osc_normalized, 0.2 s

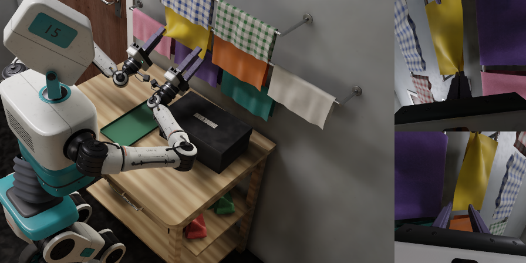R 662 -42 318, 87 8 49, -49 -4 87, 50. L 637 161 324, 86 8 50, 50 5 -87, 3. Base. Camera -470 -1209 1480, 50 51 -70, 75 -65 7

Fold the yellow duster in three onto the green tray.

[0.013, -0.003, -0.003, 0.000, 0.000, 0.000, 0.22, 0.000, 0.000, 0.000, 0.000, 0.000, 0.000, 0.92, 0.000, 0.000, 0.000]
